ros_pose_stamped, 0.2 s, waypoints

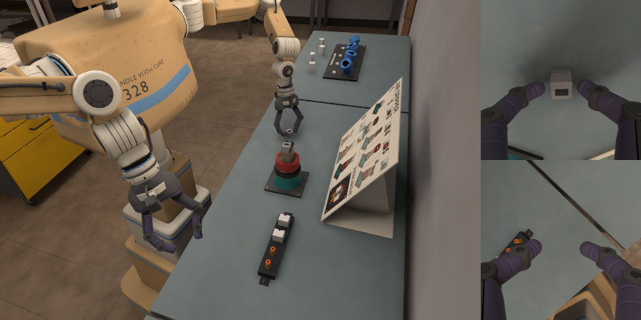R 452 -329 255, 41 -5 -91, -59 -77 -23, 39, tips 0 -28 146, 0 28 147. L 346 375 24, 16 -12 -98, 58 82 0, 33, tips 0 25 146, 0 -24 147. Base. Camera 788 -593 780, -44 63 -64, 85 52 -7
right_pose: {position: {x: 0.4522, y: -0.3293, z: 0.2550}, orientation: {x: -0.919, y: 0.333, z: -0.206, w: 0.050}}
right_gripper: {position: 0.0392}
right_thumb: {thumb_x: 0.0000, thumb_y: -0.0282, thumb_z: 0.1461}
right_index: {index_x: 0.0000, index_y: 0.0276, index_z: 0.1466}
left_pose: {position: {x: 0.3460, y: 0.3753, z: 0.0244}, orientation: {x: 0.301, y: 0.948, z: -0.032, w: 0.097}}
left_gripper: {position: 0.0329}
left_thumb: {thumb_x: 0.0000, thumb_y: 0.0251, thumb_z: 0.1460}
left_index: {index_x: 0.0000, index_y: -0.0245, index_z: 0.1468}
base: {forward: 0.0000, left: 0.0000, turn_left: 0.000}

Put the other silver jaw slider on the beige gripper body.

right_pose: {position: {x: 0.4521, y: -0.3298, z: 0.2542}, orientation: {x: -0.918, y: 0.333, z: -0.209, w: 0.051}}
right_gripper: {position: 0.0393}
right_index: {index_x: 0.0000, index_y: 0.0279, index_z: 0.1466}
left_pose: {position: {x: 0.3466, y: 0.3755, z: 0.0252}, orientation: {x: 0.302, y: 0.948, z: -0.028, w: 0.098}}
left_gripper: {position: 0.0102}
left_thumb: {thumb_x: 0.0000, thumb_y: 0.0171, thumb_z: 0.1458}
left_index: {index_x: 0.0000, index_y: -0.0165, index_z: 0.1464}
base: {forward: -0.0004, left: -0.0003, turn_left: 0.001}
